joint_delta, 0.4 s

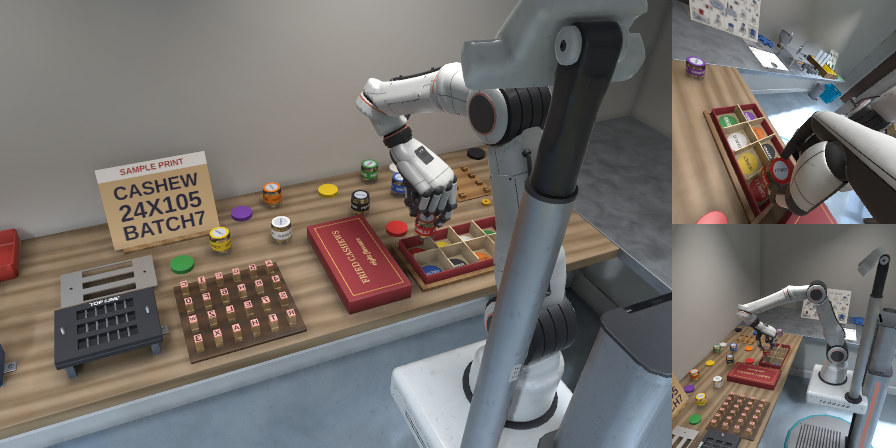R joints -5 18 99 -57 119 117, 487 -45 123, 0 -1 -100, -86 -51 1, 27, tips 21 32 176, 22 99 178, 9 64 88, -14 61 80, -31 60 72. Torso joints 443. Camera -435 537 914, 74 -29 -61, -35 -93 1

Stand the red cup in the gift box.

R493510500524485519484t501509499i501492498m500500500r500500500l501500500
